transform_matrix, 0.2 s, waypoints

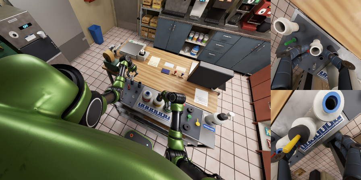R 481 -24 188, 2 2 -100, -60 -80 -3, 96, tips 0 -53 147, 12 60 147, -12 60 146. L 633 370 155, -3 5 -100, 54 -84 -6, 37, tips 0 28 145, 12 -27 146, -12 -27 146. Base. Camera 88 32 934, 45 24 -86, 48 -88 0
right matrix: 0.798 -0.603 0.018 0.481 -0.603 -0.797 0.021 -0.024 0.002 -0.028 -1.000 0.188; gripper: 0.096; thumb: 0.000 -0.053 0.147; index: 0.012 0.060 0.147; middle: -0.012 0.060 0.146
left matrix: 0.840 0.541 -0.032 0.633 0.542 -0.839 0.047 0.370 -0.001 -0.057 -0.998 0.155; gripper: 0.037; thumb: 0.000 0.028 0.145; index: 0.012 -0.027 0.146; middle: -0.012 -0.027 0.146
base: 0.000 0.000 0.000

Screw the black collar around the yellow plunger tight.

right matrix: 0.796 -0.605 -0.002 0.499 -0.605 -0.796 0.001 -0.026 -0.002 0.000 -1.000 0.183; gripper: 0.105; thumb: 0.000 -0.063 0.145; index: 0.012 0.060 0.146
left matrix: 0.835 0.548 -0.038 0.636 0.549 -0.834 0.055 0.372 -0.002 -0.067 -0.998 0.153; gripper: 0.038; index: 0.012 -0.026 0.146
